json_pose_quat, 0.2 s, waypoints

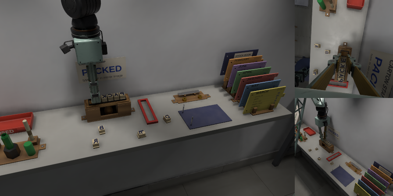R 572 -634 107, 0 0 -100, 0 -100 0, 24. Camera 579 67 578, -24 -78 -58, -96 28 2
{"arm": {"position": [0.572, -0.634, 0.107], "rotation": [0.002, 1.000, 0.002, 0.000], "gripper": 0.024}}

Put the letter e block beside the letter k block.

{"arm": {"position": [0.572, -0.634, 0.106], "rotation": [0.002, 1.000, 0.002, 0.001], "gripper": 0.037}}
